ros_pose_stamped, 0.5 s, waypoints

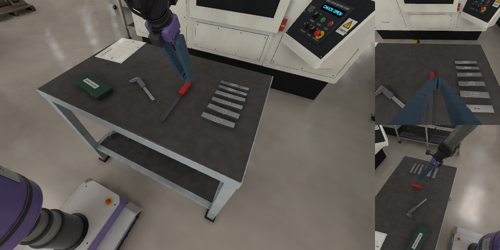R 767 -377 135, 51 2 -86, -8 -99 -6, 0. Camera 223 -656 557, 55 28 -79, 45 -89 0
pose: {position: {x: 0.7673, y: -0.3771, z: 0.1348}, orientation: {x: -0.963, y: 0.046, z: -0.265, w: 0.021}}
gripper: {position: 0.0000}

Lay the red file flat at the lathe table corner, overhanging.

pose: {position: {x: 0.7657, y: -0.3681, z: 0.1242}, orientation: {x: -0.957, y: 0.032, z: -0.288, w: 0.034}}
gripper: {position: 0.0484}
